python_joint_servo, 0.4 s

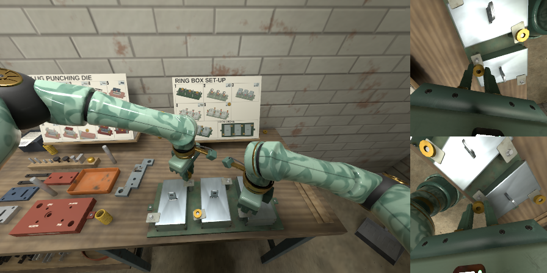R joints 60 38 -66 133 123 -139 -100, 320 -139 135, 0 0 -100, 86 -52 0, 24. L joints 110 14 -120 99 121 -74 158, 436 43 133, 1 0 -100, -85 52 0, 24. Torso joints 376. Base. Camera 138 -4 571, 75 -4 -65, -5 -100 0
right.servo_j([1.041, 0.665, -1.156, 2.327, 2.139, -2.424, -1.741])
right.gripper.move(0.024)
left.servo_j([1.915, 0.236, -2.089, 1.725, 2.117, -1.287, 2.764])
left.gripper.move(0.024)
torso.move(0.376)
base.move(0.000, 0.000, 0.000)

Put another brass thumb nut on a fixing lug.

right.servo_j([1.021, 0.668, -1.137, 2.334, 2.151, -2.448, -1.770])
right.gripper.move(0.000)
left.servo_j([1.916, 0.236, -2.089, 1.726, 2.118, -1.288, 2.764])
left.gripper.move(0.000)
